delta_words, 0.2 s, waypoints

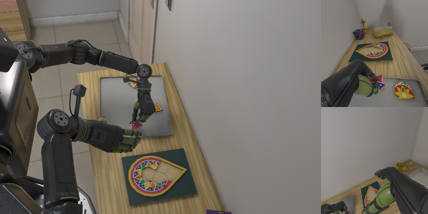R -55 815 597, 27 68 68, 91 6 -42, 96, tips 15 -12 123, 21 106 124, 4 106 125, -13 107 122, -28 104 102. L -15 1196 912, -38 89 -25, -55 0 83, 0, tips 15 -36 124, 16 -56 126, 6 -44 65, -10 -41 58, -22 -41 52. Base. Camera 1264, 6 77 64, 100 -8 0

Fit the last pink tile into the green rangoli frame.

R near 1 tipaway 0 L right 10 up 13 near 13 ccw 10 open 1t501491497i501509497m500500500r500500500l501501501 B499500500
